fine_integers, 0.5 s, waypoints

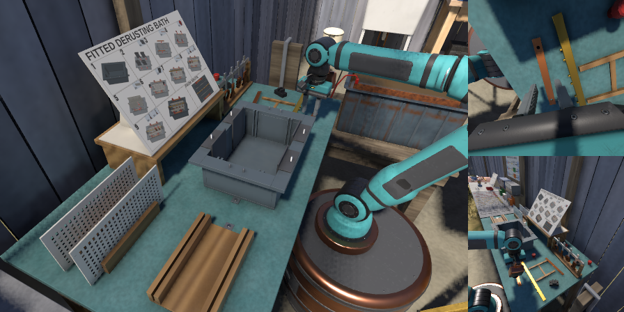R 326 -52 59, 0 0 -100, 100 -4 0, 34. Base. Camera 84 910 639, 39 -65 -65, -86 -52 0
32598,-5153,5869,22614,21803,-28,3400,0,0,0

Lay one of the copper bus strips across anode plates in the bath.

32588,-5175,1276,22611,21805,-29,3400,-1,0,-1
